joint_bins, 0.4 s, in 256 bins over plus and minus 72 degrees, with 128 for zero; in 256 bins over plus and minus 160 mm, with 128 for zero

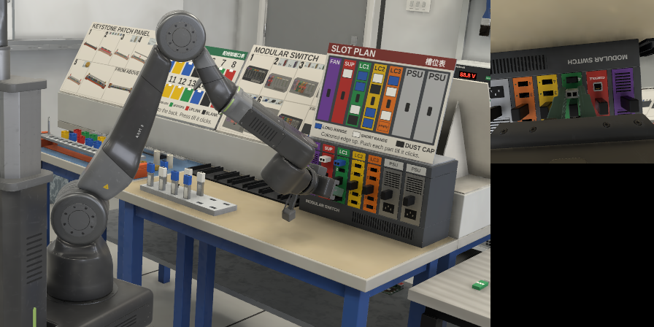R joints 52 34 89 101 38 -119, 543 -382 85, 92 -20 -34, 22 98 0, 18. Torso joints 286. Base. Camera -1107 -1046 574, 85 47 -24, 50 -86 7

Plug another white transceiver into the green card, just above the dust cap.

127 129 126 128 127 129 0 128 128 128 128
